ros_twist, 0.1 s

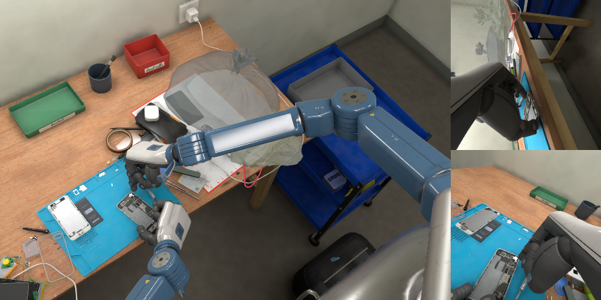R 753 115 40, -10 33 -94, 96 28 0, 0, tips 29 62 114, 25 66 176, 9 62 106, -14 57 94, -31 55 85. L 639 126 19, 73 19 -66, -26 96 0, 38, tips 19 -24 176, 21 -105 178, 9 -62 94, -14 -59 84, -30 -58 76. Camera 178 408 1323, 35 -40 -85, -59 -79 13

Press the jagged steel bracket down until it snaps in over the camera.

right_twist: {linear: {x: 0.000, y: -0.001, z: 0.000}, angular: {x: 0.00, y: 0.00, z: 0.00}}
right_gripper: {position: 0.000}
right_thumb: {thumb_x: 0.000, thumb_y: 0.000, thumb_z: 0.000}
right_index: {index_x: 0.000, index_y: 0.000, index_z: 0.000}
right_middle: {middle_x: 0.000, middle_y: 0.000, middle_z: 0.000}
right_ring: {ring_x: 0.000, ring_y: 0.000, ring_z: 0.000}
right_little: {little_x: 0.000, little_y: 0.000, little_z: 0.000}
left_twist: {linear: {x: 0.000, y: -0.001, z: 0.000}, angular: {x: 0.00, y: 0.00, z: 0.00}}
left_gripper: {position: 0.024}
left_thumb: {thumb_x: 0.000, thumb_y: 0.000, thumb_z: 0.000}
left_index: {index_x: 0.000, index_y: 0.000, index_z: 0.000}
left_middle: {middle_x: 0.000, middle_y: 0.000, middle_z: 0.000}
left_ring: {ring_x: 0.000, ring_y: 0.000, ring_z: 0.000}
left_little: {little_x: 0.000, little_y: 0.000, little_z: 0.000}
